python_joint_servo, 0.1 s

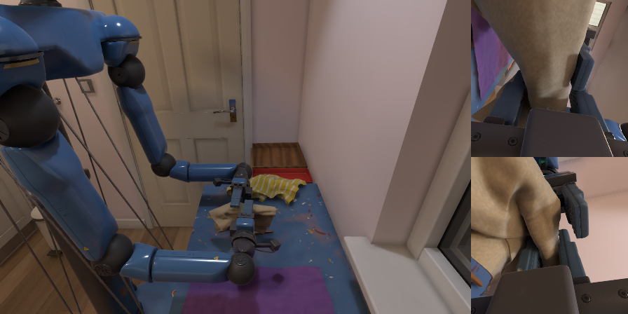R joints -1 4 83 -87 84 -3, 477 14 966, 9 100 4, 0 -4 100, 24. L joints 0 3 87 88 -95 0, 434 -5 963, -8 -100 -4, 0 -4 100, 56. Torso joints 708. Base. Camera 494 -612 1504, -7 87 -48, 100 6 -5
right.servo_j([-0.020, 0.071, 1.441, -1.526, 1.466, -0.060])
right.gripper.move(0.024)
left.servo_j([0.005, 0.050, 1.511, 1.531, -1.659, -0.008])
left.gripper.move(0.056)
torso.move(0.708)
base.move(0.000, 0.000, 0.000)

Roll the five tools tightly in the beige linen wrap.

left.servo_j([0.000, 0.050, 1.510, 1.533, -1.655, -0.007])
left.gripper.move(0.053)
